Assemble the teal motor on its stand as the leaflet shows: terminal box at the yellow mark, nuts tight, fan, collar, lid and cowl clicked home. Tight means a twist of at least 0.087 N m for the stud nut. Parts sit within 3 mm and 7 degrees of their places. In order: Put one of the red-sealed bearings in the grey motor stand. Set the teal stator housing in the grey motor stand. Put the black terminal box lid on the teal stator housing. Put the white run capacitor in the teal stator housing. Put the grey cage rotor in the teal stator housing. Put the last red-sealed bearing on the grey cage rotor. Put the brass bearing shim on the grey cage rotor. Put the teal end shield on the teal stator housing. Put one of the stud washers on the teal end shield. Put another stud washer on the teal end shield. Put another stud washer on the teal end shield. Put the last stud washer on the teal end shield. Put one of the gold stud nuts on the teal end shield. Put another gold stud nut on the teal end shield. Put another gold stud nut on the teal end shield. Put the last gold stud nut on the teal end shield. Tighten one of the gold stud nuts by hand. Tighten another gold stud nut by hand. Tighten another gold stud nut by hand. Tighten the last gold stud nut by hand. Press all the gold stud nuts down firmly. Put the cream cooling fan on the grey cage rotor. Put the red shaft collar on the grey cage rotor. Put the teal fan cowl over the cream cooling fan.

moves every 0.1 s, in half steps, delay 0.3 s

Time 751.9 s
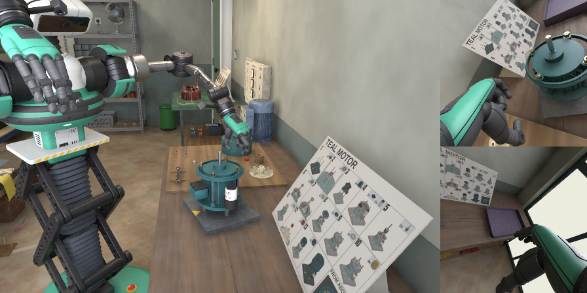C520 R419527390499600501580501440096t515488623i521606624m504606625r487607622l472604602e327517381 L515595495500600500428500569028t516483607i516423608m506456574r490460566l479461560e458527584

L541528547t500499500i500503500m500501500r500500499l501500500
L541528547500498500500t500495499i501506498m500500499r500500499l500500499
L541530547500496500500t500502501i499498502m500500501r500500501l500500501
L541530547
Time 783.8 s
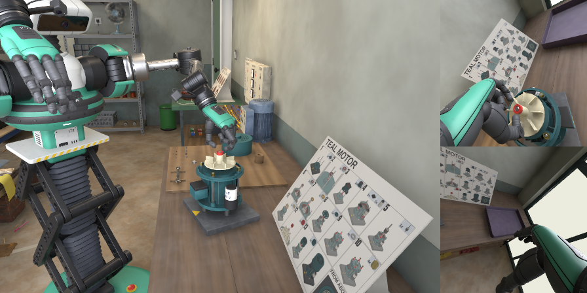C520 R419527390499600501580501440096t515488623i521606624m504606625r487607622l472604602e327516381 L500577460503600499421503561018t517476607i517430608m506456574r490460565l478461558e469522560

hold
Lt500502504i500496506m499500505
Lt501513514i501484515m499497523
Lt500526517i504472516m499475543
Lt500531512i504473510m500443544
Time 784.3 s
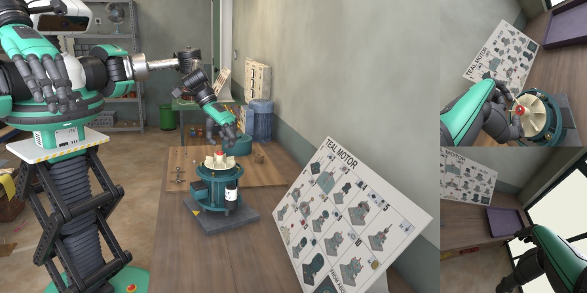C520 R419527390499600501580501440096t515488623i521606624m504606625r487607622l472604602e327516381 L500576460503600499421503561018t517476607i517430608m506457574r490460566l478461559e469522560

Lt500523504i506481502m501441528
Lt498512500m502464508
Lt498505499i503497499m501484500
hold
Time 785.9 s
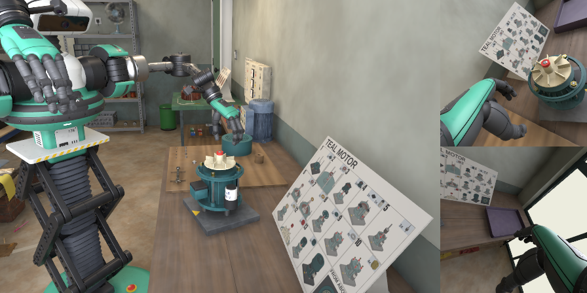C520 R419527390499600501580501440096t515488623i521606624m504606625r487607622l472604602e327516381 L505580494503600499419503558059t515490624i523415625m506415626r490460566l478461559e456528587

L517514603502496502500t500502500r500500501e435528544
L517510601502496500500r500500501
L515512601500496500500m500499500
L515512603500496502500
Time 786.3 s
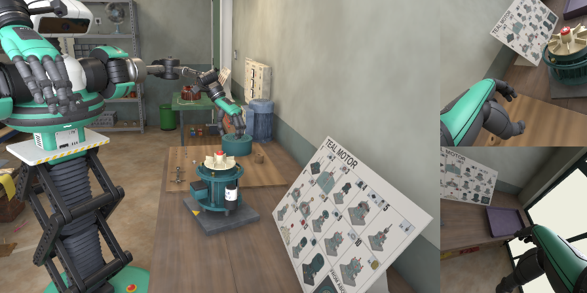C520 R419527390499600501580501440096t515488623i521606624m504606625r487607622l472604602e327517381 L509583517502600499417502556051t515484624i523418626m506419625r490460565l479461559e442533600

L517512603502496502500
L519514603502496500500e453516517
L519514603500496500500
L517512603500496500500
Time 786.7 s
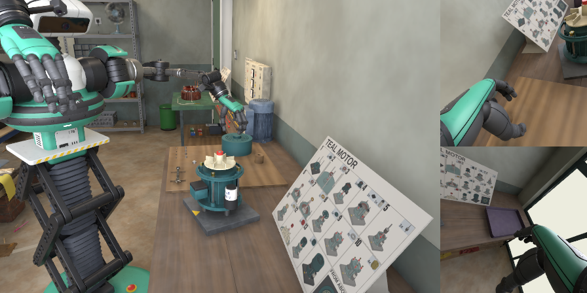C520 R419527390499600501580501440096t515488623i521606624m504606625r487607622l472604602e327517381 L512586540501600499415501553056t515488624i523417626m506418625r490460566l479461560e429537608

L517512603502496500500
L517514603502496502500e480508505
L517518603500496502500e488514501
L518526597500496500500e494514500
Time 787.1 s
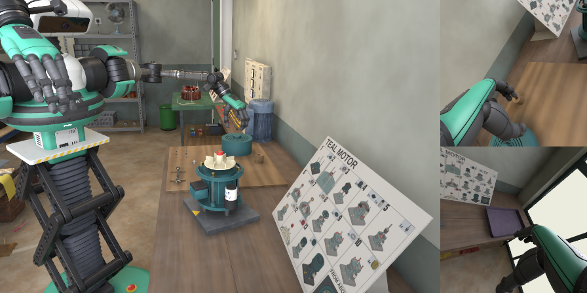C520 R419527390499600501580501440096t515488623i521606624m504606625r487607622l472604602e327517381 L516589562501600500414501551056t515488624i523417626m506418625r490460566l479461560e420539611

L514534587502496500500
L508538561
L506536532
L503522514500498500500
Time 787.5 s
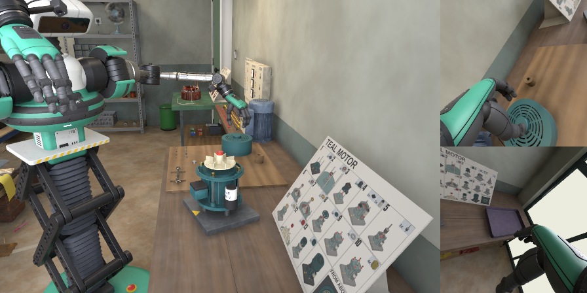C520 R419527390499600501580501440096t515488623i521606624m504606625r487607622l472604602e327517381 L519594584500600500413500549056t515488624i523417626m506418625r490460566l479461560e417542611

hold
hold
hold
L498512494
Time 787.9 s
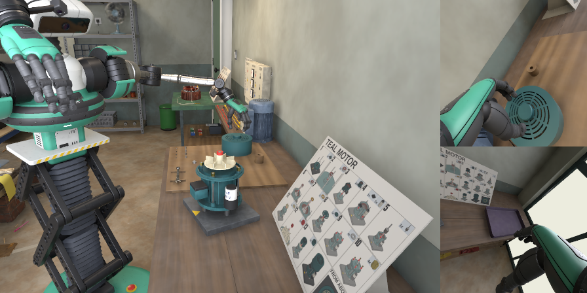C520 R419527390499600500580501440096t515488623i521606624m504606625r487607622l472604602e327517381 L520600591500600500412500548056t515488624i523417626m506418625r490460566l479461560e418543611

L497524492500500498500
L496532494
L498534498
L498528500
L498518500
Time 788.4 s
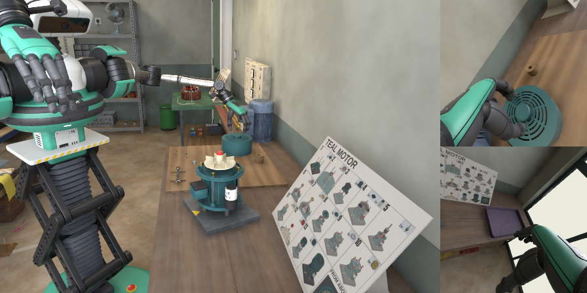C520 R419527390499600500580501440096t515488623i521606624m504606625r487607622l472604602e327517381 L520603590500600500412500548056t515488624i523417626m506418625r490460566l479461560e417543611

L500508500
hold
hold
L500504500
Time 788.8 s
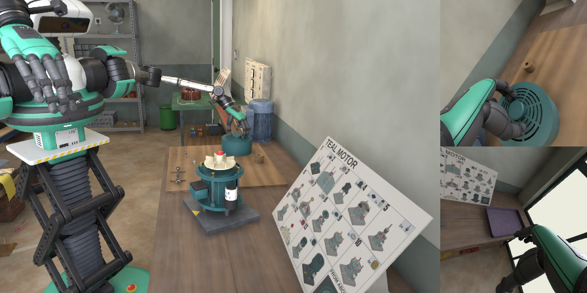C520 R419527390499600500580501440096t515488623i521606624m504606625r487607622l472604602e327517381 L520608590501600500412501547056t515489624i523417626m506418625r490460566l479461560e418543611

Lt500497500i500502500m500503500
L500502500t500494500i500505500m500505500
L500500500
Li500505500m500505500
Lt500495500i500505500m500505500
Li500505500m500505500
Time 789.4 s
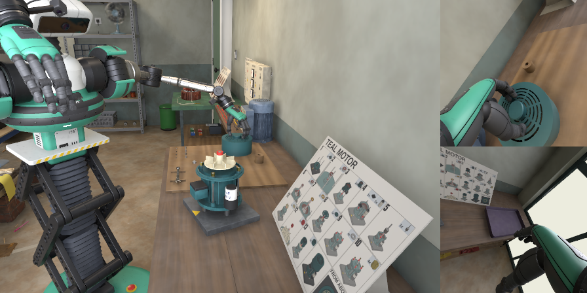C520 R419527390499600501580501440096t515488623i521606624m504606625r487607622l472604602e327517381 L520608590501600500412501547054t515488624i523419626m506420625r490460566l479461560e418543611

Lt500496500i500506500m500505500
Lt500495500i500506500m500505500
Li500506500m500505500
Lt500495500i500501500m500500499
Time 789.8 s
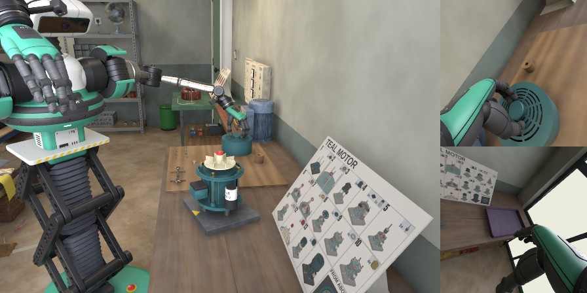C520 R419527390499600501580501440096t515488623i521606624m504606625r487607622l472604602e327517381 L520608590501600500412500547043t515484624i523426626m506426625r490460566l479461560e418543611

Lt500495500m500499500
Lt500494499i500504499m500503499l500500499
L498500502t501485497i499510498m500509498r500500497l500500498
L500492500t502476494i499516496m500514496l500500497
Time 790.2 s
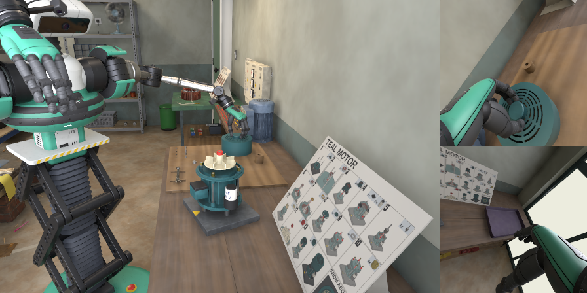C520 R419527390499600501580501440096t515488623i521606624m504606625r487607622l472604602e327517381 L520608590501600500412500547037t515481625i523430626m506429625r490460566l479461560e418543611

L500482500t502475493r500500497
L500470500t502474493i498515496m499513496r500500497l501500497e494500502
L500462500t502473492r500500497e492500501
L500460500m499513495r500500497l501499498e494498502
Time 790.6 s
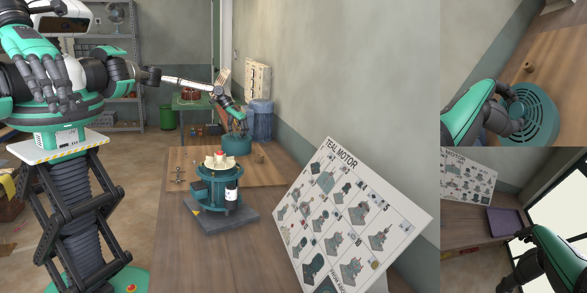C520 R419527390499600500580501440096t515488623i521606624m504606625r487607622l472604602e327517381 L520607590500600500412500547033t515479624i524432626m507431625r490460564l479461557e418543611

L500466500r500500497l500500498e496494502
L500480500
Lr500499497l500500498
hold
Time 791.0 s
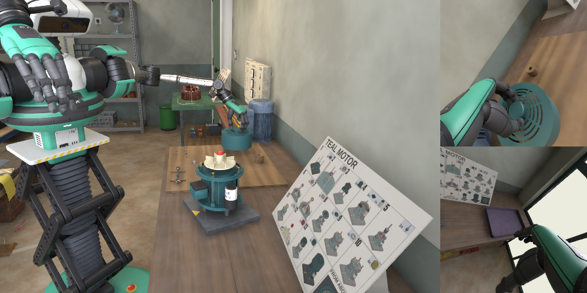C520 R419527390499600500580501440096t515488623i521606624m504606625r487607622l472604602e327517381 L520600590501600500412501547032t515478624i524432626m506432625r490460560l479460555e416543611

hold
L497492482500502500500r499499499l500499499
L493484459500504500500
L490474437500506500500
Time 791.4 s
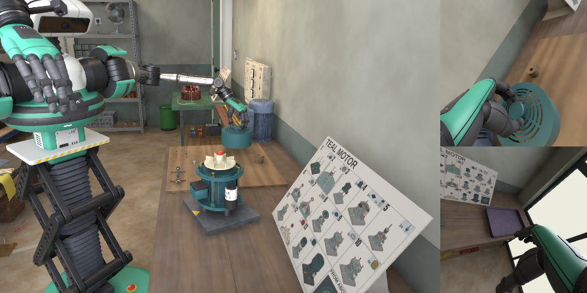C520 R419527390499600500580501440096t515488623i521606624m504606625r487607622l472604602e327517381 L520598590501600500412501547032t515478624i524432626m506432625r490459557l479460553e416542611

L487466421500508500500r500499499l500499499e502496500
L484462409500508500500e508496499
L484460407500508500500e514494497
L484462407500510500500e522488495
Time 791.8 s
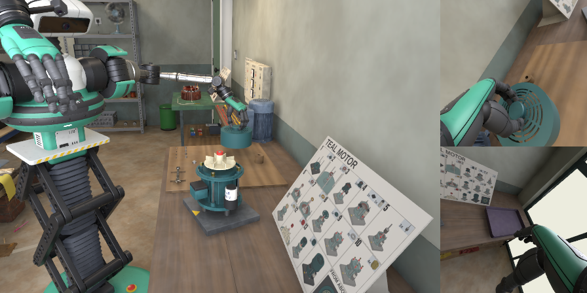C520 R419527390499600500580501440096t515488623i521606624m504606625r487607622l472604602e327517381 L518595580501600500414501551032t515478624i524432626m506432625r490459557l478459552e416541611

L484462405500510500500e526488494
L482462405500508502500e531490492
L484460405498508500500e539490487
L484464407500510500500e541494485
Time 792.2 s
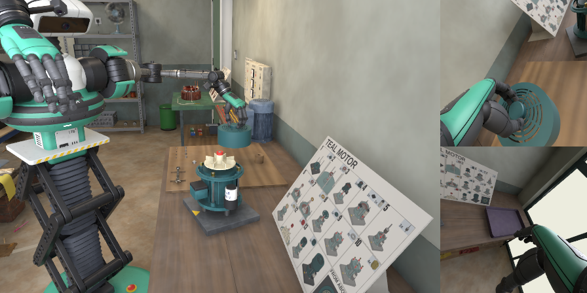C520 R419527390499600500580501440096t515488623i521606624m504606625r487607622l472604602e327517381 L515587559501600501417500556032t515478624i524432626m506432625r490458556l478458551e419539611

L484460407500510500500
L484460407498510500500
L484464407500510500500
L484462407500508500500
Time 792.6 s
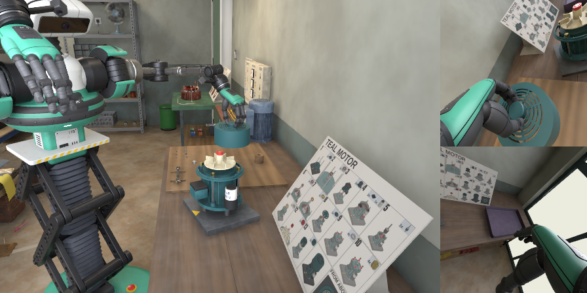C520 R419527390499600500580501440096t515488623i521606624m504606625r487607622l472604602e327517381 L512578538501600501421500562032t515478624i524432626m506432625r490458556l478458551e427538608

L484462407500508500500
L484462407498510500500
L484462407498510500500
L486462407500508500500
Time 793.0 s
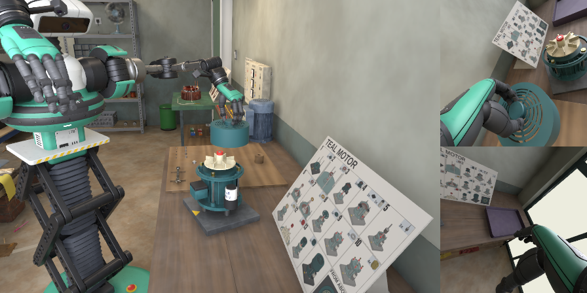C520 R419527390499600500580501440096t515488623i521606624m504606625r487607622l472604602e327517381 L508570518501600501425500567032t515478624i524432626m506432625r490458556l478458551e439533602

L486460407500508500500
L484460407500510498500
L484462407498510498500e544468435
L484464407498508500500e541464431
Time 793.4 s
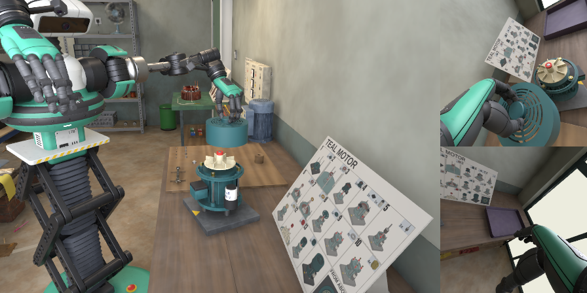C520 R419527390499600500580501440096t515488623i521606624m504606625r487607622l472604602e327517381 L505562497501600500430500572032t515478624i524432626m506432625r490458556l478458551e451528592

L484464407500508500500e537466428
L484474409500508500500e533474424
L486484413498508498500e525476429
L490506437498506498500e517492449
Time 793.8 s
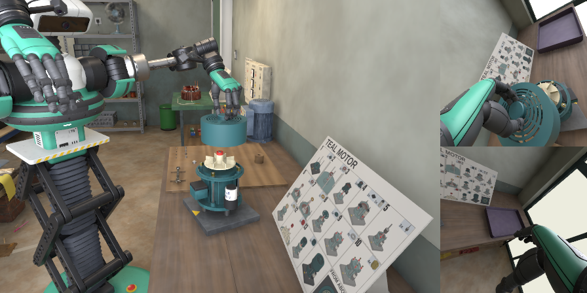C520 R419527390499600500580501440096t515488623i521606624m504606625r487607622l472604602e327517381 L502554476501600500435501576032t515478624i524432626m506432625r490458556l478458551e462521578

L494520464498504500500e510504473
L497514486
L498506500
hold
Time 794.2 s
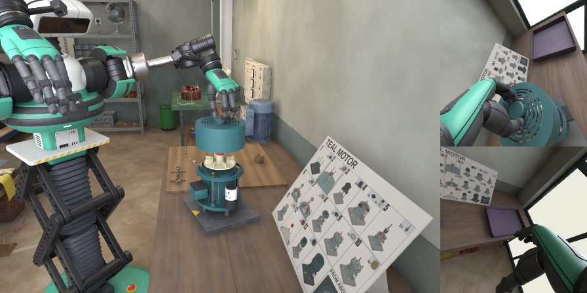C520 R419527389499600501580501440096t515488623i521606624m504606625r487607622l472604602e327517381 L499553459501600500440501580032t515478624i524432626m506432625r490458556l478458551e468517563

hold
L500508502
L500518504
L500526506
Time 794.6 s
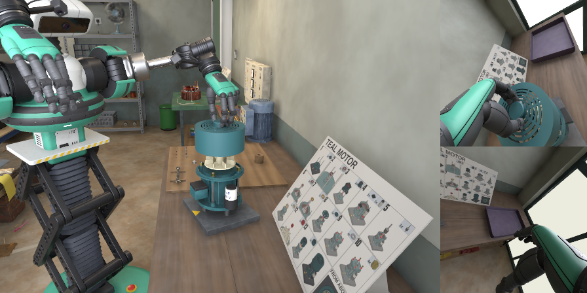C520 R419527390499600500580501440096t515488623i521606624m504606625r487607622l472604602e327517381 L499554459501600499440501580032t515478624i524432626m506432625r490458556l478458551e468517562

L500528504
L498532500
L498536500
L500530500
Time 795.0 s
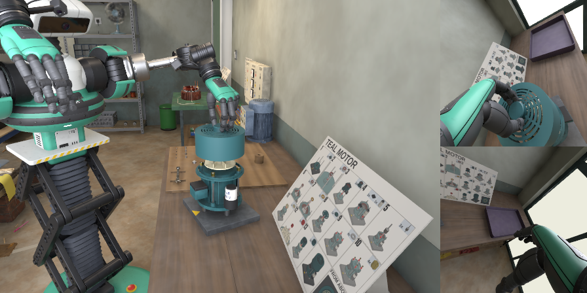C520 R419527390499600501580501440096t515488623i521606624m504606625r487607622l472604602e327517381 L499559459501600499440501580032t515478624i524432626m506432625r490458556l478458551e468519562

L500522500
L498510500
hold
hold
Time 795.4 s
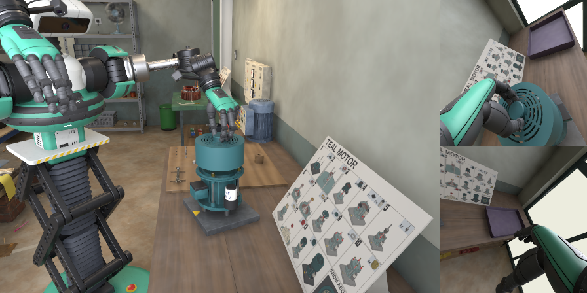C520 R419527389499600501580501440096t515488623i521606624m504606625r487607622l472604602e327517381 L499566459501600499440501580032t515478624i524432626m506432625r490458556l478458551e468521563

hold
L500510500
L502522500
L500528502
L500526502
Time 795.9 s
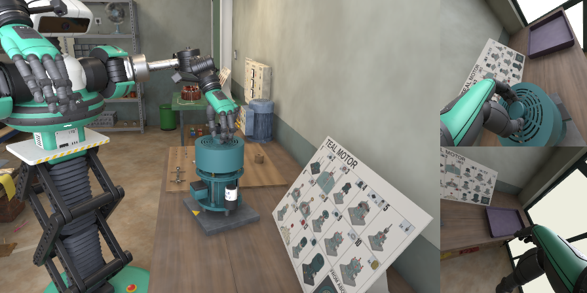C520 R419527390499600501580501440096t515488623i521606624m504606625r487607622l472604602e327517381 L499567459501600499440501580032t515478624i524432626m506432625r490458556l478458551e468522563

L498516500
hold
hold
hold
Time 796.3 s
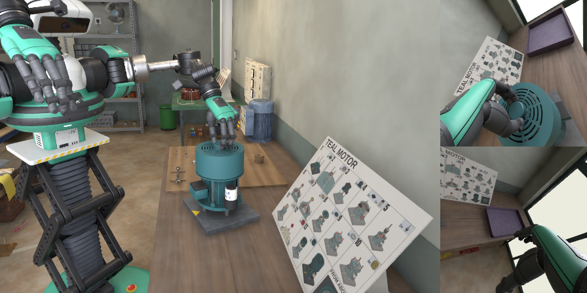C520 R419527390499600501580501440096t515488623i521606624m504606625r487607622l472604602e327517381 L499572459502600499440502580032t515478624i524432626m506432625r490458556l478458551e469524563

Lt504463486i497521493m500519492r500499500
L500508502t505457482i497524491m500522490
L500514502t505456481i497526491m499523490
L500522502e500498500
L500530502
L500536502502500500500
L500538502
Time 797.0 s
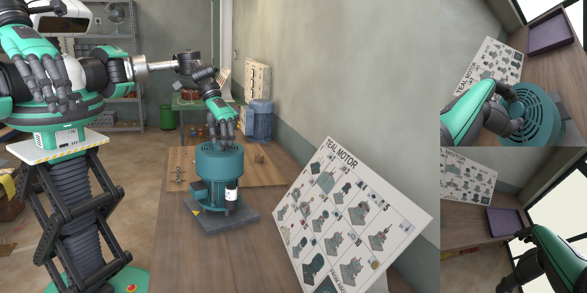C520 R419527390499600500580501440096t515488623i521606624m504606625r487607622l472604602e327517381 L499573459502600499440502580031t515478624i524432626m507432625r490457556l478458551e469524563

L500536502
L500528502
L500522502
L500512502
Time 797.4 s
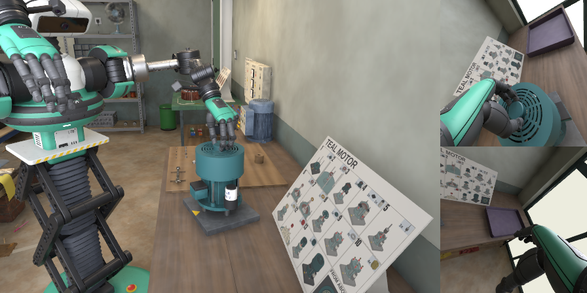C520 R418527390500600500580501440096t515488623i521606624m504606625r487607622l472604602e327517381 L499573459502600499440502580031t514478624i525433626m504432625r490457556l478458551e469523563

L500504502
L500496502
L500490502
L500488502
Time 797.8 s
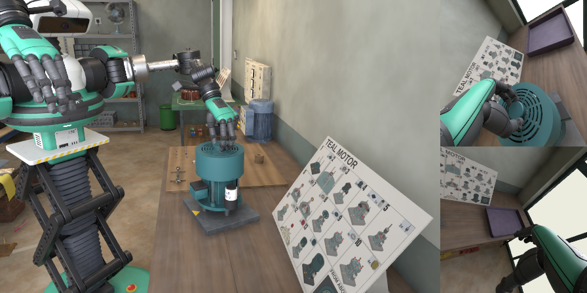C520 R419527390499600501580501440096t515488623i521606624m504606625r487607622l472604602e327517381 L499573459502600499440502580031t514478624i525433626m504432625r490457556l478458551e469523563

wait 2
L498490502t502476494i498513497m501512496
Lt499500500i499500500m500501500
Lt500501500i500499500m500499500
Lt500501499i500499499m499499499
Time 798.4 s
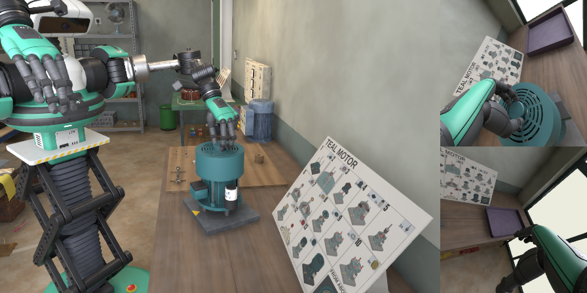C520 R419527389499600501580501440096t515488623i521606624m504606625r487607622l472604602e327517381 L499573459502600500440501580031t515478624i525433626m504432625r490457556l478458551e469523563

Lt500501499i500499499m500498499
Lt500503500i500497500m500497500
Lt500506500i499492500m501492500r500501502l501502502
Lt500509500i499488500m501487500r500502506l501502503
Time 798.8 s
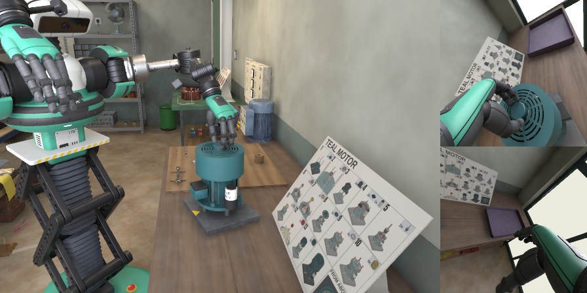C520 R419527390499600500580501440096t515488623i521606624m504606625r487607622l472604602e327517381 L499571459502600499440502580034t515479624i525431626m504431625r490457556l478458551e468523563

L500502500t500512500i499485499m501483500r500501505l501502506
Lt500511500i499487499m501487500r500501503l500501505
Li500492500m501493500r500500502l500501503
Lr500500502l500500502
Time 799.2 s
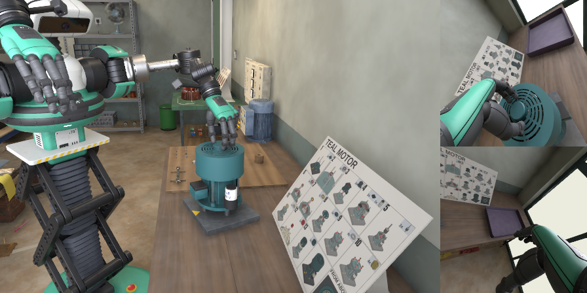C520 R419527390499600501580501440096t515488623i521606624m504606625r487607622l472604602e327517381 L499571459502600500440501580051t515487624i524421626m505420625r490459560l479460553e468523563

Lr500500502l500500502
Lr500500502
L500490500r500500502
L500476500
L496458504
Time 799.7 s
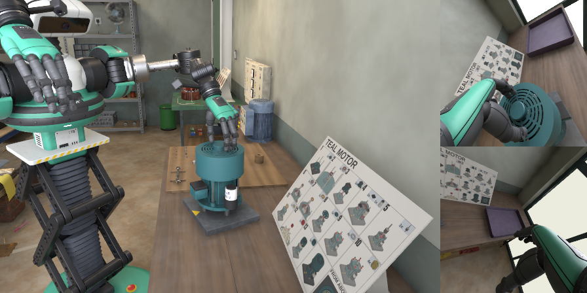C520 R419527390499600501580501440096t515488623i521606624m504606625r487607622l472604602e327517381 L499571459502600500440501580070t515496624i524410626m506411625r490459563l478461558e469523563

L491442507r500501501
L475442518
L451456537
L434468552e476492553
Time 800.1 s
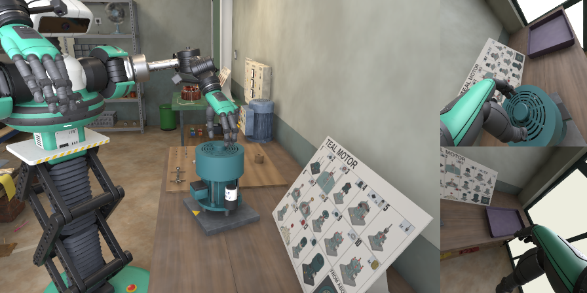C520 R419527390499600501580501440096t515488623i521606624m504606625r487607622l472604602e327517381 L499567459502600500440501580071t515496624i524411626m506411625r490459565l478461559e468522563

L426474557
L426478557
L428482553
L439486544
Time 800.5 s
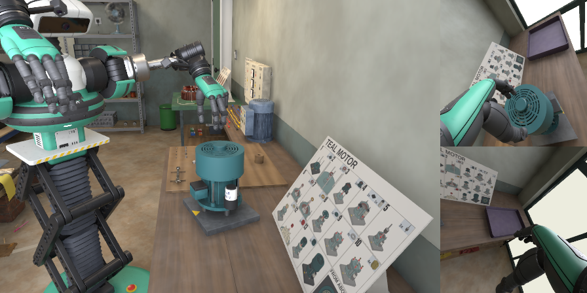C520 R419527389499600501580501440096t515488623i521606624m504606625r487607622l472604602e327517381 L490556466502600499440502580071t515496624i524411626m506411625r490460566l478461559e465519571

L456490533
L473494520
L489496509
hold
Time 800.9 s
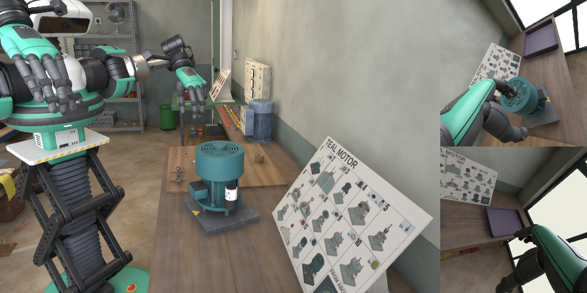C520 R419527390499600501580501440096t515488623i521606624m504606625r487607622l472604602e327517381 L475552478502600499440502580071t515496624i524411626m506411625r490460566l478461559e459521582

hold
hold
hold
hold
